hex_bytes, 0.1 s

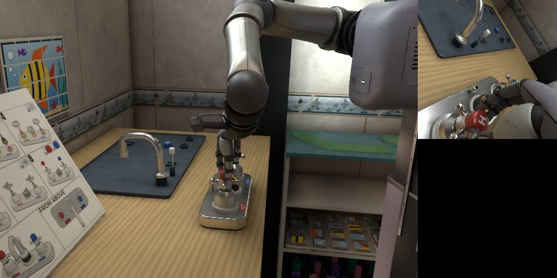R 37 288 726, 0 100 -1, -14 1 99, 18, tips 12 25 104, 20 56 105, 5 55 105, -8 35 49. Base. Camera 396, 0 29 96, 100 -1 0

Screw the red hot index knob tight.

810805801802802AAFF5780E8037F7800800800800800800800800800800800800
